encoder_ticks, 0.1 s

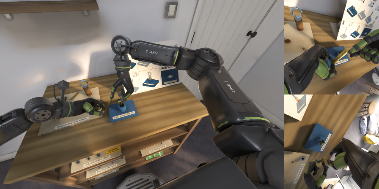R joints 95 25 -84 87 -65 97 -14, 442 -20 150, -12 72 -68, -34 -67 -65, 8, tips 15 30 125, 15 64 125, 7 44 74, -10 40 66, -21 39 59. L joints 72 53 -79 116 84 -43 80, 433 42 93, -32 -77 -55, -92 12 36, 6, tips 18 -30 107, 18 -57 109, 7 -45 63, -10 -43 56, -22 -42 51. Torso joints 366. Base. Camera 100 -26 497, 66 -23 -71, -33 -94 0
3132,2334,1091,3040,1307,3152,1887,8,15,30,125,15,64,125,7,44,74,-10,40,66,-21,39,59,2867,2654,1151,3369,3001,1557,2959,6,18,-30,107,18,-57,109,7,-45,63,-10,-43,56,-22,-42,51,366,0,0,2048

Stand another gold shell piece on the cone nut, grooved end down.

3130,2335,1090,3041,1305,3150,1887,8,15,30,125,15,64,125,7,44,73,-10,40,66,-21,39,59,2859,2648,1141,3363,3010,1591,2934,0,17,-31,105,19,-51,105,7,-45,63,-10,-43,56,-22,-42,51,368,0,0,2048
